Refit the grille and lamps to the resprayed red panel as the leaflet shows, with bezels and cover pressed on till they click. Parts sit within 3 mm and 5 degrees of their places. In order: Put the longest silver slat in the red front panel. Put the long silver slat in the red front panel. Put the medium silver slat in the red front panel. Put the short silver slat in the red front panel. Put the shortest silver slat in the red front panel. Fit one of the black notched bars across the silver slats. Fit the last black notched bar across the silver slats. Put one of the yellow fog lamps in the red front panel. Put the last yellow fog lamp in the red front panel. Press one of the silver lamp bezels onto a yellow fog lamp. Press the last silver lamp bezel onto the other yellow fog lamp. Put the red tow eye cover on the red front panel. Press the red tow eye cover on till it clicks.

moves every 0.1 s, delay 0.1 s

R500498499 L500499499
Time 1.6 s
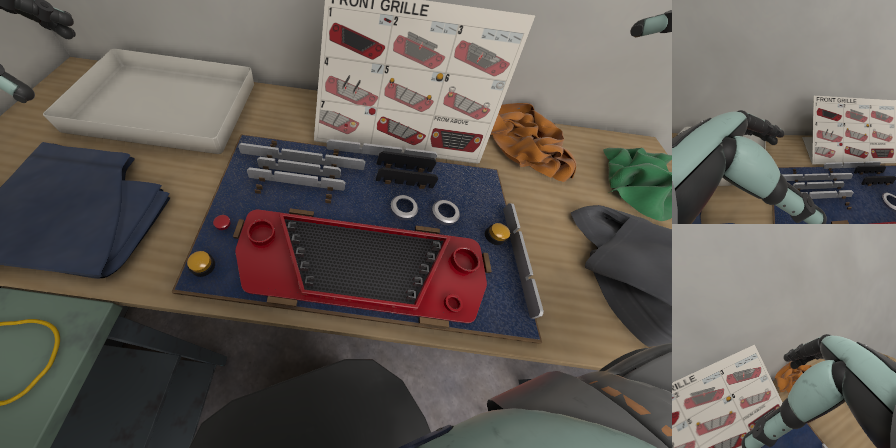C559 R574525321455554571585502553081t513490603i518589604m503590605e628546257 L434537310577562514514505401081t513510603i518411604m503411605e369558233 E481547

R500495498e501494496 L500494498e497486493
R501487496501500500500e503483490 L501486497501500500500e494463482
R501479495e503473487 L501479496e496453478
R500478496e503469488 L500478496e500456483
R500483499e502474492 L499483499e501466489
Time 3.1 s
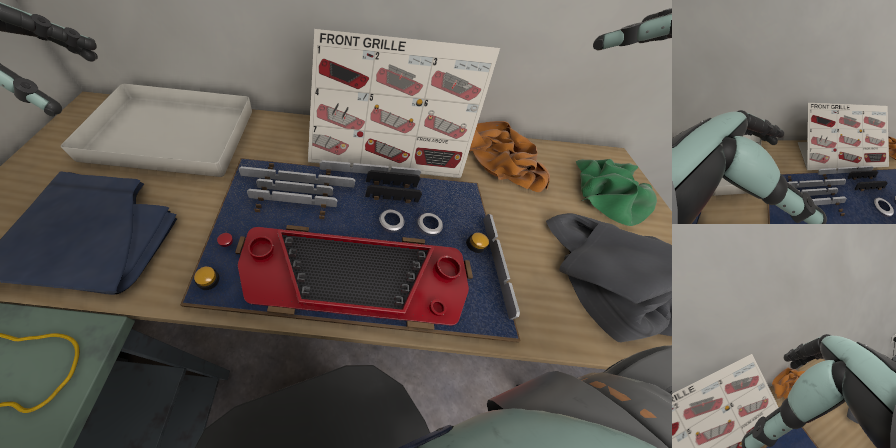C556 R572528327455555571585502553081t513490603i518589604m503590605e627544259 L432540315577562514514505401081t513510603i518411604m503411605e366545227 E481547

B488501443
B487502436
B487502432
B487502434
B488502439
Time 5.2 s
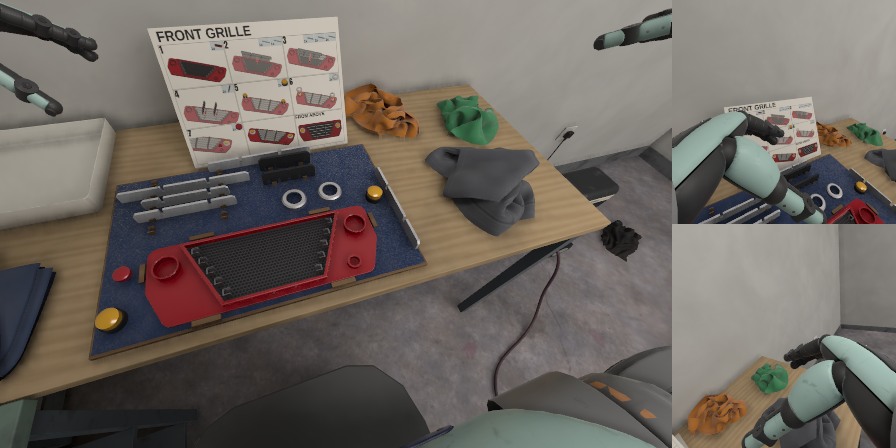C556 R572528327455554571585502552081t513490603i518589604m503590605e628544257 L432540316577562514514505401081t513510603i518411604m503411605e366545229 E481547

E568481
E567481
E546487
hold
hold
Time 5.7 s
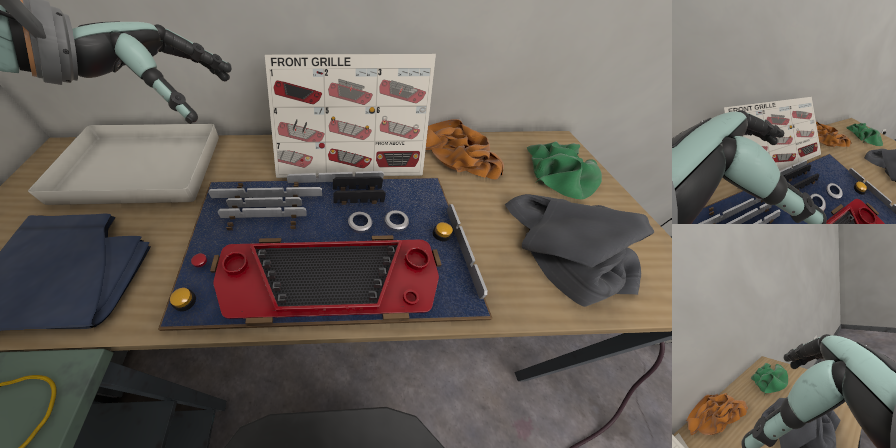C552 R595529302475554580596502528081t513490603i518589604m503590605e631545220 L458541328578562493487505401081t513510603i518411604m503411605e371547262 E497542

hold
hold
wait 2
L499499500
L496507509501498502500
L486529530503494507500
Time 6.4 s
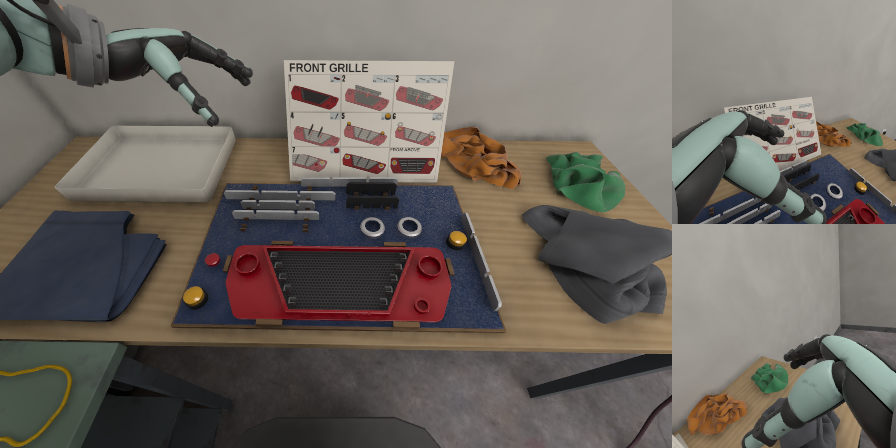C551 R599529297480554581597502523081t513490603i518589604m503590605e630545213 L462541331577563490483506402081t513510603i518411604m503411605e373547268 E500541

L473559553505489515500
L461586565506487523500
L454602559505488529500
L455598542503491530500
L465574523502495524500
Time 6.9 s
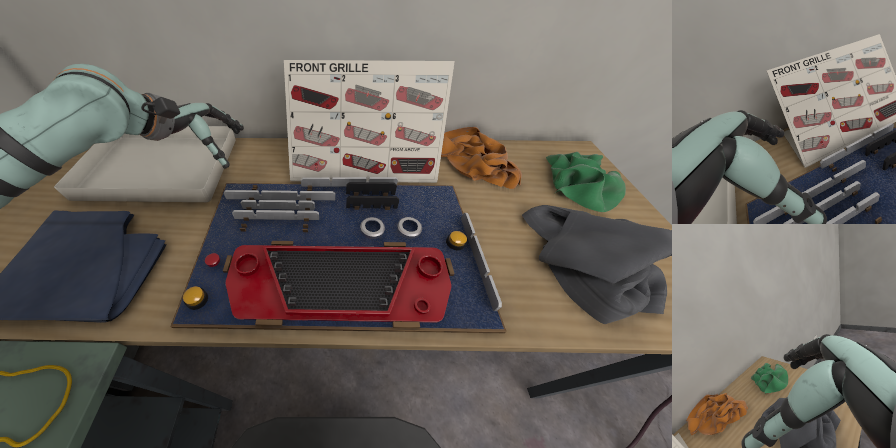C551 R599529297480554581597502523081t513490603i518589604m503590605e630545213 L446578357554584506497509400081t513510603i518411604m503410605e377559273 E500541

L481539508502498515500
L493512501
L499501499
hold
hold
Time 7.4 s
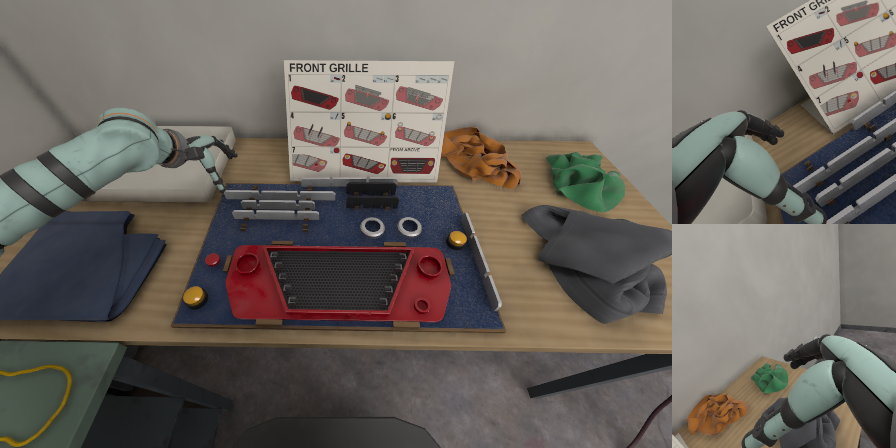C551 R599529296480554581597502523081t513490603i518589604m503590605e630545213 L436599364532594510498511401081t513510603i518411604m503410605e379566275 E500541

hold
hold
L499497498
hold
hold
hold
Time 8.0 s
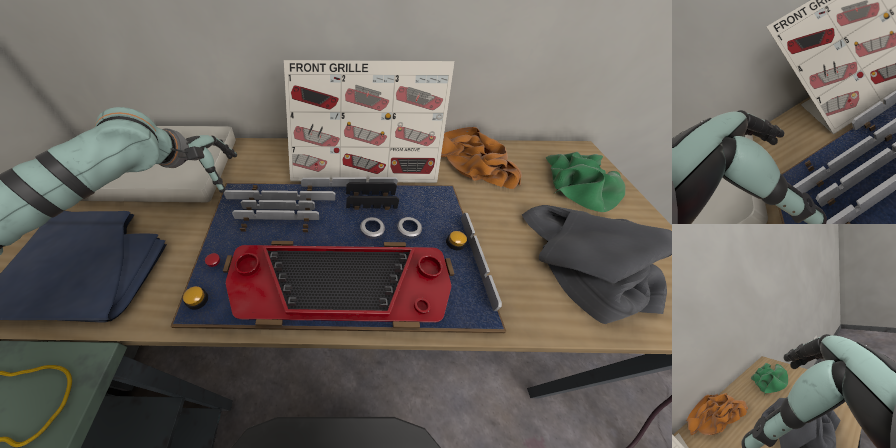C551 R599529296480554581597502523081t513490603i518589604m503590605e630545213 L435599364532594510498511401081t513510603i518411604m503410605e379565275 E500541

hold
R499500500500499502500
R498503502501498506500
R497505505501497511500
R494507507501495517500e501511500
R491509509502493522500e501517500
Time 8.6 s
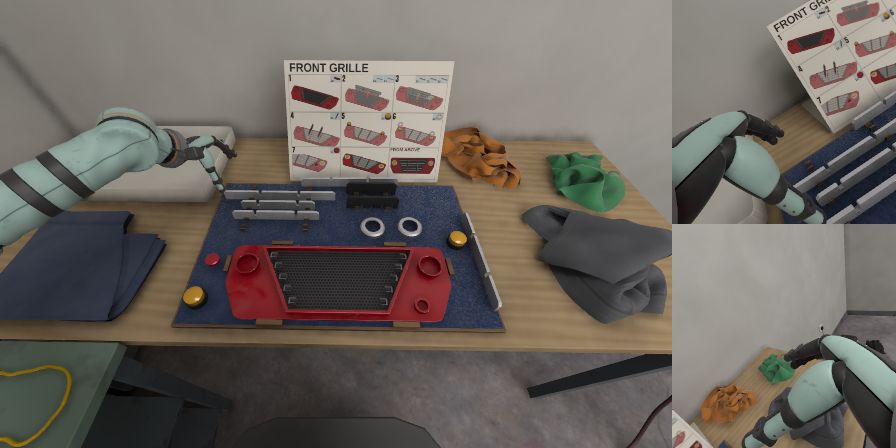C551 R597531299470550581595514527081t513490603i518589604m503590605e630548213 L435599364532594510498511401081t513510603i518411604m503410605e379565275 E500541

R487510511503492528500e500520502
R482508513503490536500e500526505
R478504515503489543500e499529509
R475500516503488551500e497533511
R474492516502487559500e495536514
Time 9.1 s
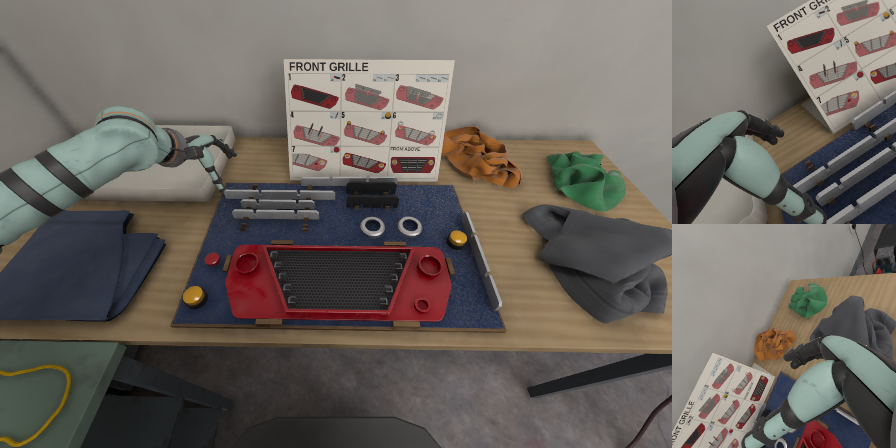C551 R587534306434513574561567543081t513490603i518589604m503590605e630560215 L435599364532594510498511401081t513510603i518411604m503410605e379565274 E500541

R475484516499486566500e493539520
R480477517496484573500e489539526
R488472521491482579500e486540530
R498473527485480583500e482538536
R504480536479477585500e478536541
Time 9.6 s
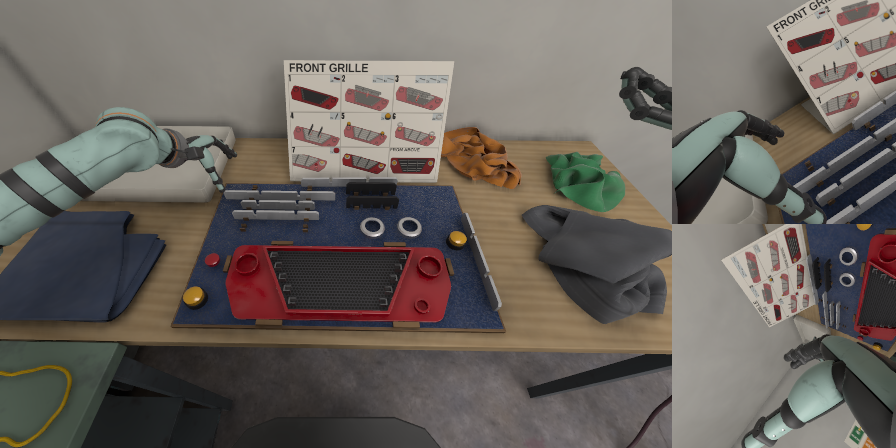C551 R577521317458432560436569534081t513490603i518589604m503590605e626580227 L435599364532594510499511401081t513510603i518411604m503410605e379565274 E500541

R506491546473474585500e474532546
R500506558467471583500e470527549
R485523567461468579500
R464538570456467574500
R439550566452468567500
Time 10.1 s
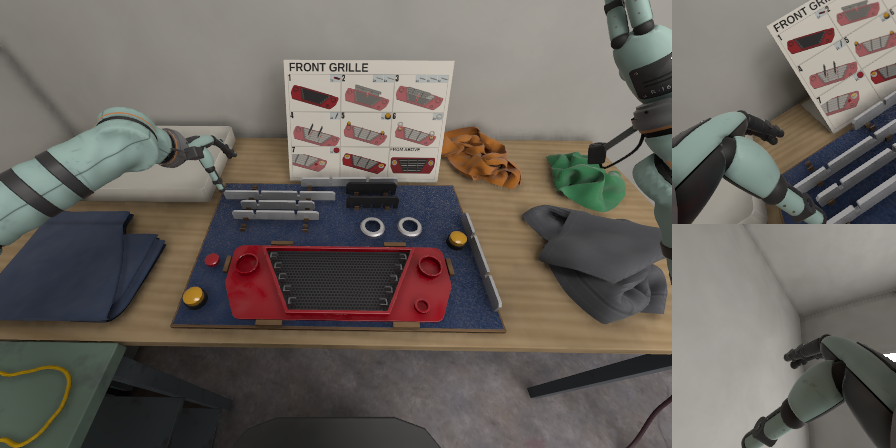C551 R576526349512470595427432488081t513490603i518589604m503590605e611595252 L435599363532594510498511401081t513510603i518411604m503410605e379565274 E500541

R416558557449469559500
R399563542446473549500
R393564524445478537500e457491542
R398563508447484524500e462485537
R413559497452490512500e462484532
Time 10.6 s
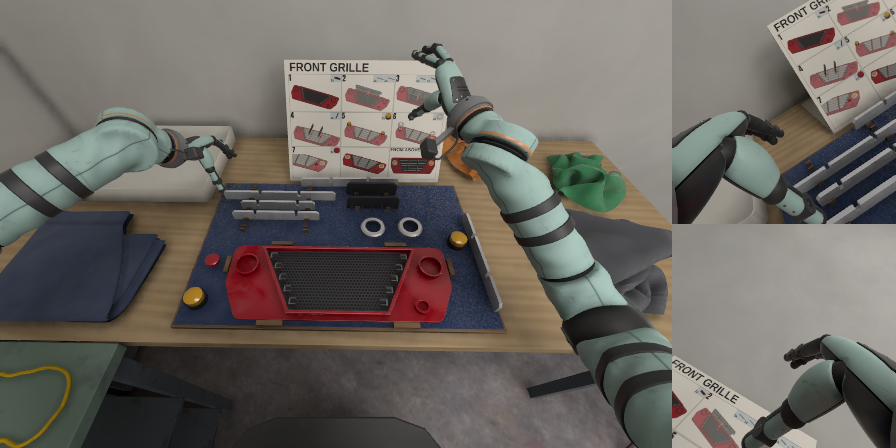C551 R525563373456552573503420559081t513490603i518589604m503590605e588597277 L435599363532594510498511401081t513510603i518411604m503410605e379565274 E500541

R431553490459495503500e464485526
R447547487466499496500e466486521
R462539487473501492500e469487517
R473531488479502490500e473488513
R482524489484502490500e477490510
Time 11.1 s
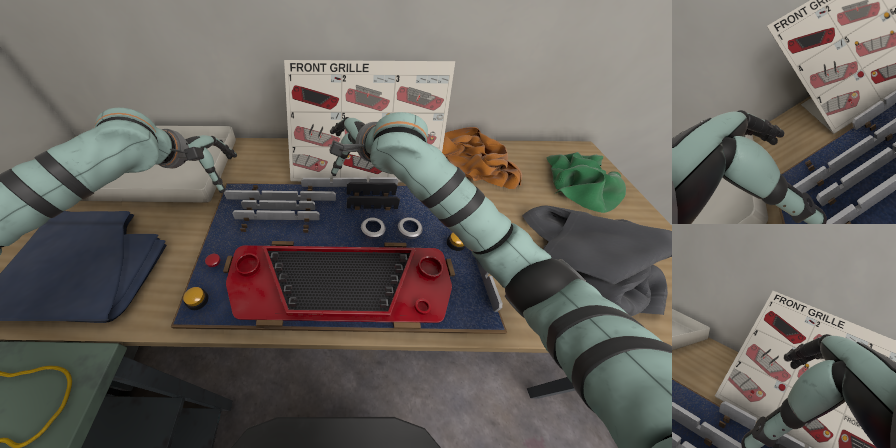C551 R493591367454585525501473596081t513490603i518589604m503590605e568590290 L436599363532594510498511401081t513510603i518411604m503410605e380565274 E500541

R488517490488502491500e482492508
R493511492492501493500
R497505495495501496500
R499501497
hold
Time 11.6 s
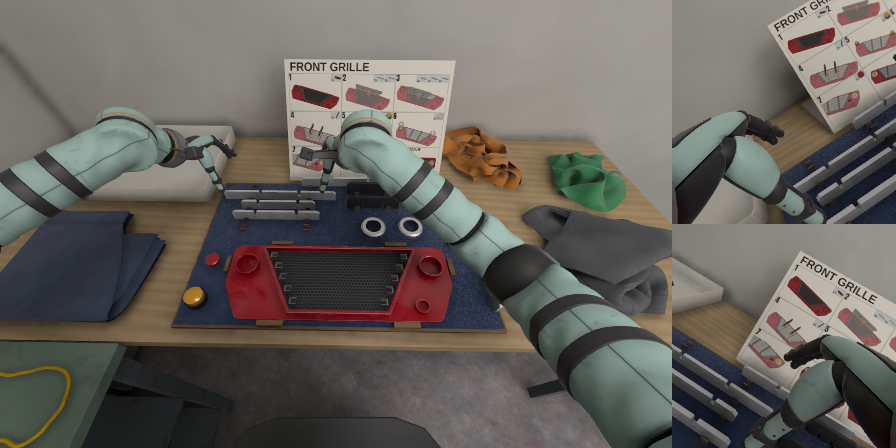C551 R488599363466593510501489599081t513490603i518589604m503590605e560587293 L436599363532594510498511401081t513510603i518411604m503410605e380565274 E500541

R501498499
hold
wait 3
R502497498
hold
R502497498
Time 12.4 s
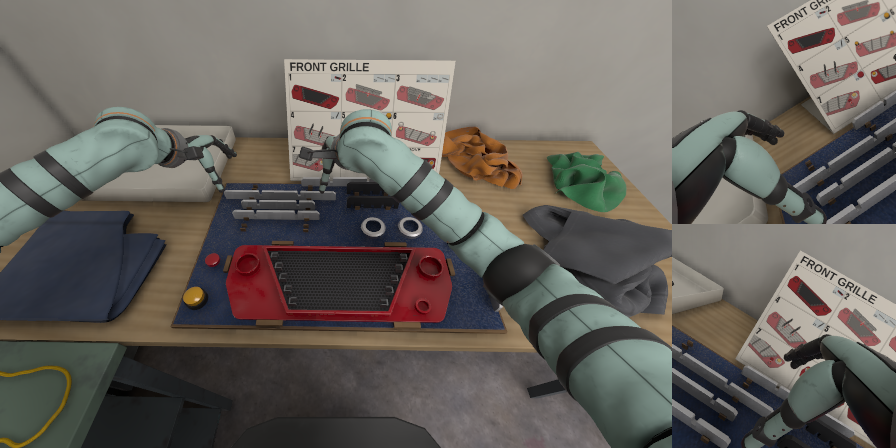C551 R488599362466593510501490599081t513490603i518589604m503590605e560587293 L436599363532594510498511401081t513510603i518411604m503410605e380565274 E500541

hold
hold
R499503502t500502501i500498501m500497500 L503503501t500498501i500502501m500503500
R496510507t500508501i500492501m500492500 L505509505t500492501i500508501m500508500
R493519514t500511501i500489501m500488500 L507519511t500489501i500511501m500512500
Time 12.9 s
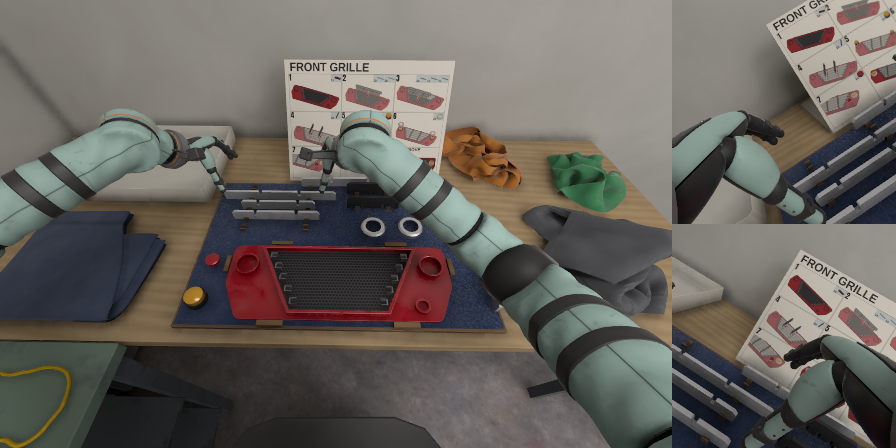C551 R488600363466593510501490599081t513491604i518588605m503588605e559587293 L436601364532594510498511401081t513509604i518412605m503412605e380566274 E500541

R490527519t500512500i500488500m500488500 L510528516t500488500i500512500m500512500
R490531520501500500500t500512500i500489500m500488500 L512532518500499500500t500488500i500511500m500512500
R492530517t500512500i500489500m500488500 L512531517t500488500i500511500m500512500
R495523510501500500500t500514500i500488500m500488500 L509522512t500486500i500512500m500512500
R498514504t500513500i500488500m500488500 L506512506t500487500i500511500m500512500
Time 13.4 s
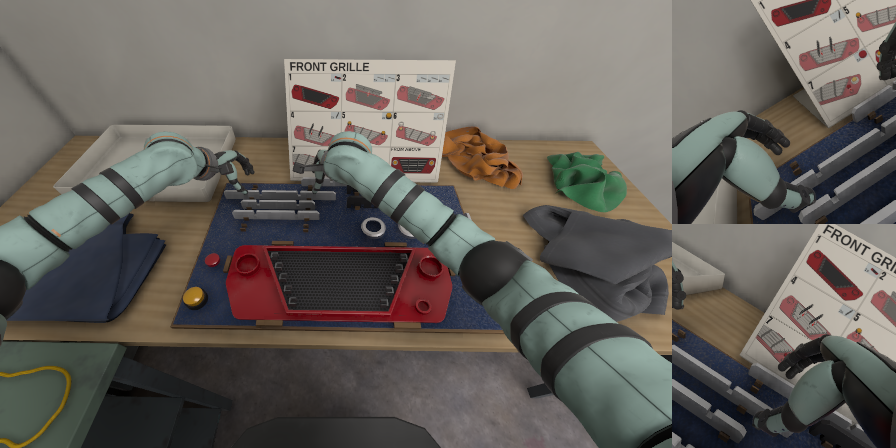C551 R483616373466594510501490599048t513509605i518569606m504569605e551586293 L441616373533594509499510400048t513491605i518431606m504431605e389574280 E500541

R500506500t500511500i500488500m500488500 L504504502t500489500i500512500m500512500
Rt500505500i500494500m500495500 Lt500495500i500506500m500505500
R501499498500500500500t500503500i500496500m500496500 Lt500497500i500505500m500504500
Rt500499500m500499500 Li500503499
R501498499t500507498i500494498m500496499 Lt501490498i500509498m500505499
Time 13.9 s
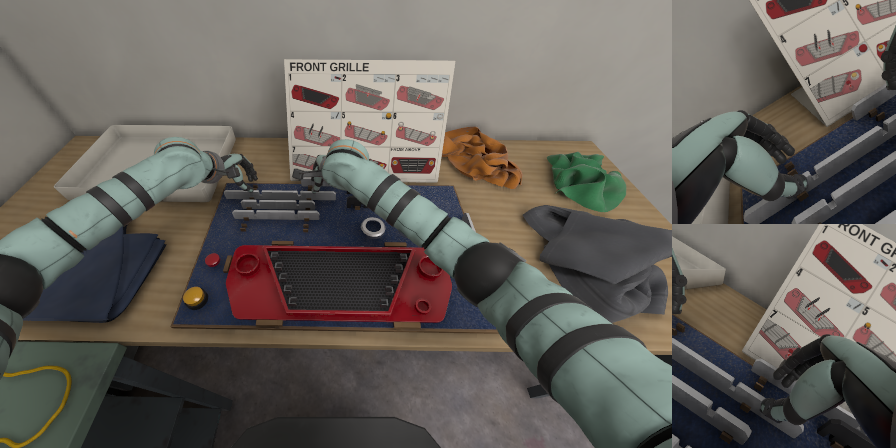C551 R482619374466594510501489599024t513521605i518557606m504558605e549587293 L442619374532594510499510401024t513479605i518443606m504442605e392577282 E500541

Rt500502500i500499500m500499500 Lt500498500i500501500m500501500
Rt500505499i500497499m500498499 Lt500492498i500504499m500503499
Rt501510498i500494499m500497499 L502498498t499503501i500496501m500499500
Rt500499500i500502500m500501500
Rm500501501
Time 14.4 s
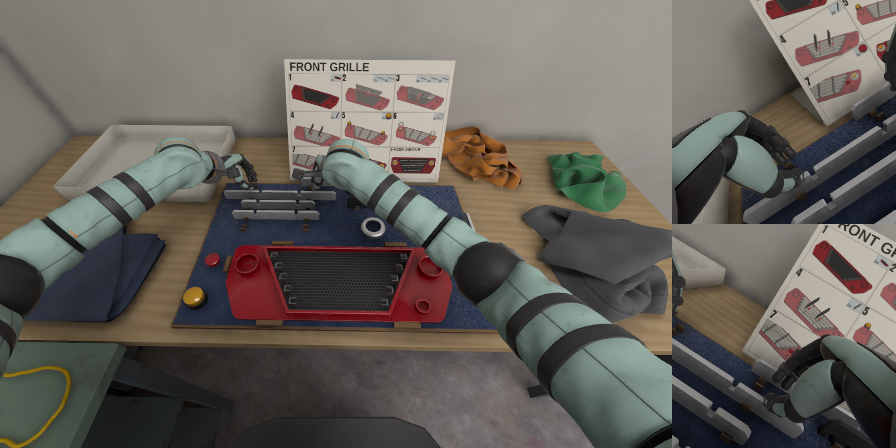C551 R482619374467594510501489599011t513529603i518550604m504554604e549586293 L442619374532594510499510401015t513474604i518447605m504446605e392577281 E500541

Ri500505501m500502501 L501498499t500502500
hold
R501500499 L501500499
R501504499 L500504499
R500509498 L500509499
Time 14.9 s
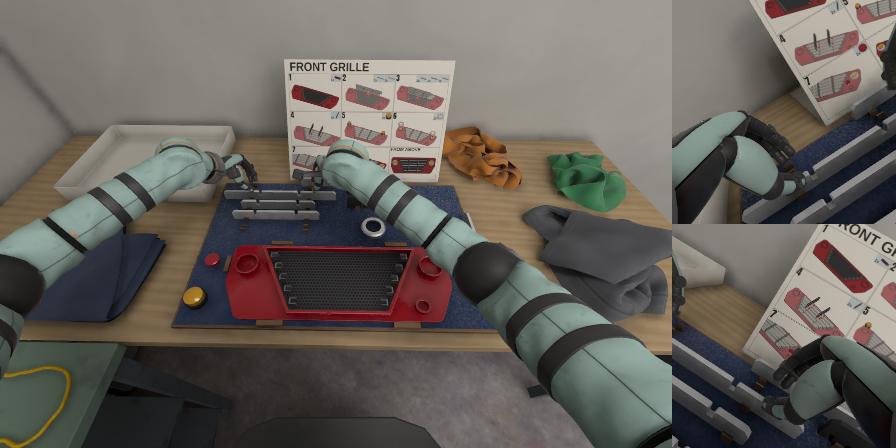C551 R482620374467594510501489599020t513523604i518556605m504556605e549586293 L442620374532594510499510401020t513477604i518445605m504445605e392577282 E500541

R500512498 L500512499
R501512499t500504500i500495500m500495500 L500512499500500501500t500495500i500505500m500504500
R501510499 L500510499
R501506498i500495500m500495500 L501506499i500506500m500504500
Rt500503501i500495500m500495500 Lt500496500i500506500m500505500
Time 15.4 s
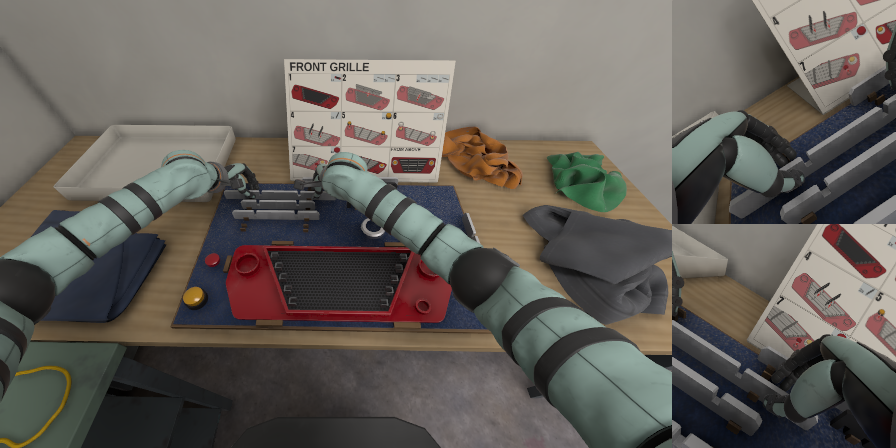C551 R482627374466594510501490599013t513526604i518552605m504552605e548588292 L442626375532594509499510401012t513473604i518449606m504448605e394580281 E500541

Rt500503501i500495500m500495500 Lt500496500i500506500
Rt500504500i500495500m500495500 Lt500496500i500506500m500505500
Rt500506500i500495500m500494500 Lt500496500i500506499m500505500
Rt500506500i500495500 Lt500501500i500501499m500503500
Rt500504499i500497499m500499499 Lt501494498i499505498m500501499
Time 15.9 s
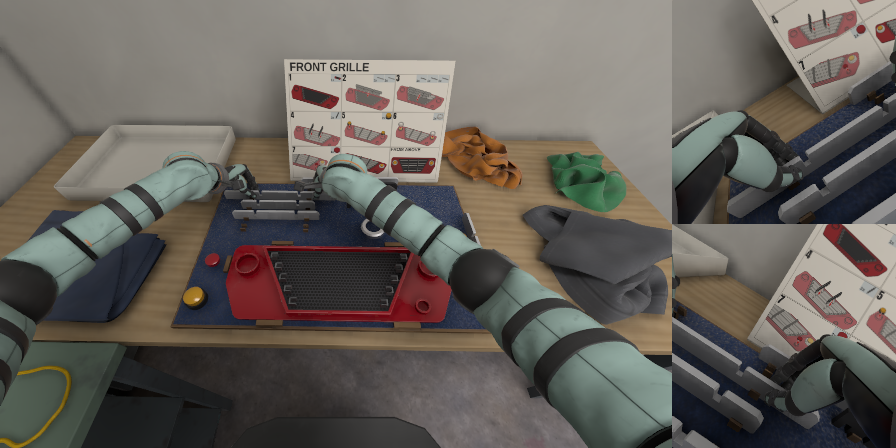C551 R482627374467594510501489599004t513530605i518546606m504546606e548589291 L442627375532594509499510401004t513470605i518454606m504453606e394580281 E500541

Rt501509496i499495497m500498497 Lt501489496i499508497m500502498
Rt501514494i499491495m500496497 Lt501485495i499511496m500504497
hold
R501494499t501515495i499491496m500495498 L501495498t501488496m500505498
R501488499t501514495 L501488498i499512495
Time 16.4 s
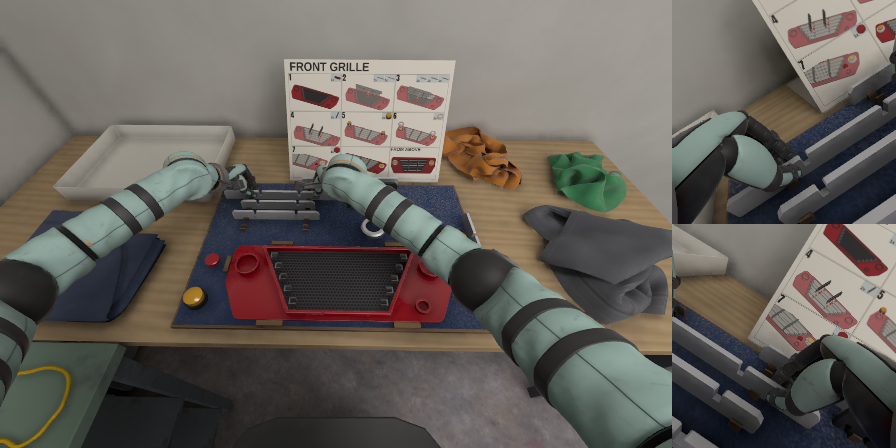C551 R482627374467594510501490599001t513531604i518545605m503545605e548589291 L442627375532594509499510401002t513468604i518455606m503454605e394580281 E500541

R502480498e504492504 L501479498m500503499
R502472497 L501472498
R506470492 L505471493
R513475485 L512475485500501500500
R520482476 L520481475
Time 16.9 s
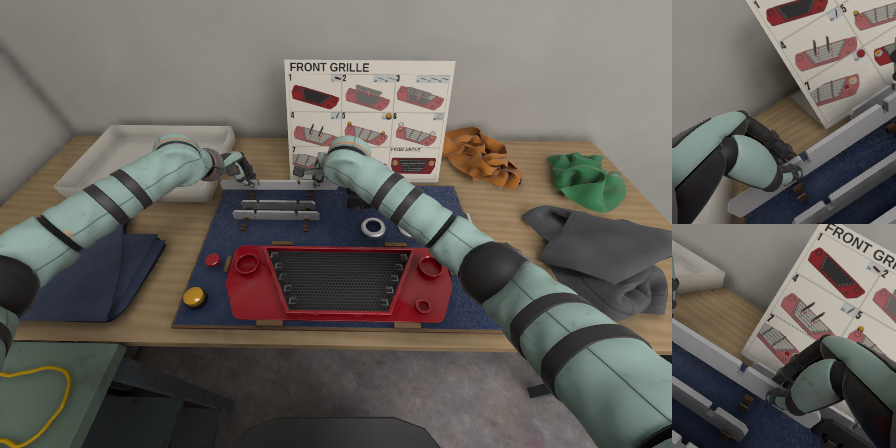C551 R483615372466594511501489599001t513531604i517545605m503545605e551586293 L444615373532594510499510401001t513469604i518455606m503454605e392576281 E500541

R528490466 L528489465
R533495459 L533495460
R535498457e540519479 L534497458
R535499458e539515477 L534499457
R535500458499500500500e537514475 L535499457
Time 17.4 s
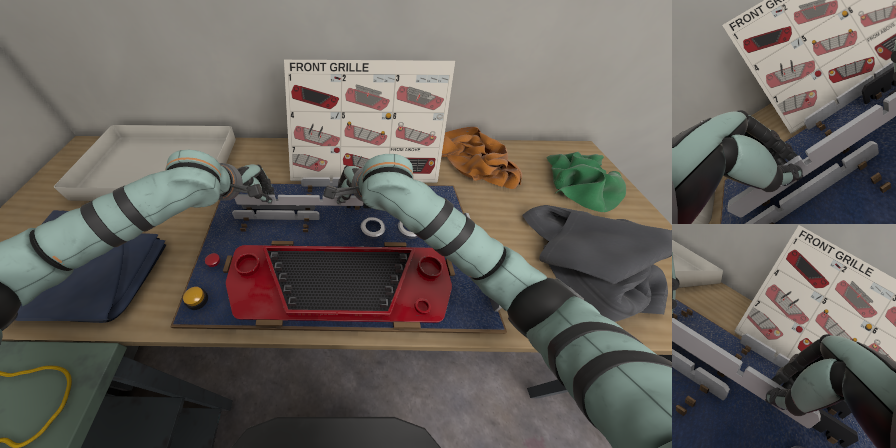C551 R499611352466593511501488599001t513531604i517545605m503545605e570596285 L459611353532594510499511401001t513469604i518455606m503454605e388577278 E500541

R534501458e537512473 L535500457
R534502458 L534501458
R530505463 L530505462
R524512470 L524511470
R516515480 L516515480
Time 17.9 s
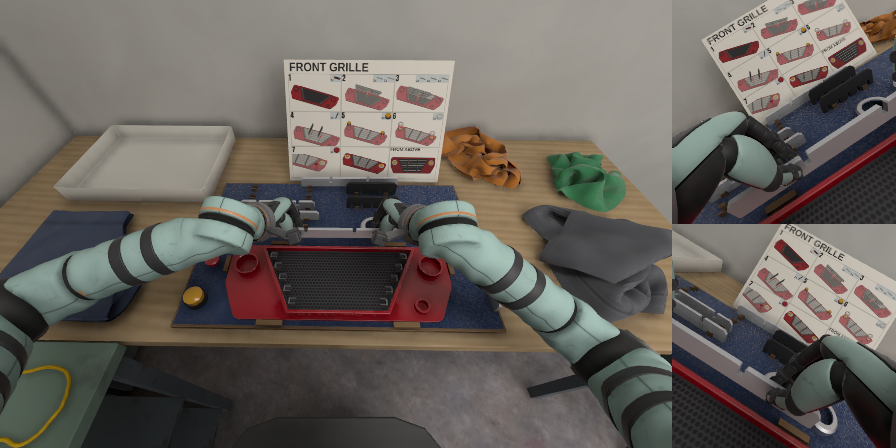C551 R516613331466593511502488599001t513531604i517545605m503545605e589603269 L477613332532594510499511401001t513469604i518455606m503454605e392585278 E500541

R508515490 L508515489t500487495m501502499
R503511495 L502510495
L500504498
L500500499
hold
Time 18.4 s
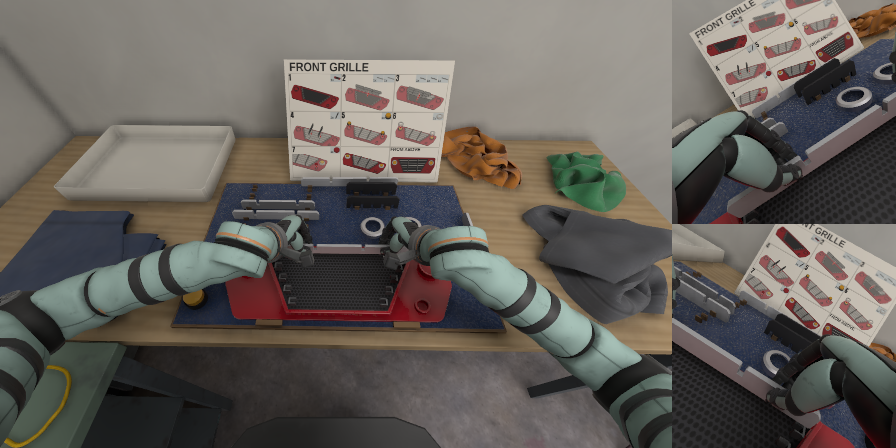C551 R520619327466593511501489599001t513531604i517545605m503545605e594605261 L480619328532594509498510401001t513469604i518455606m504454605e395590276 E500541

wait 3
R499499500 L498499499
hold
hold
Rt500514495i500490496m501494498 Li499512495m500501500
L500498499
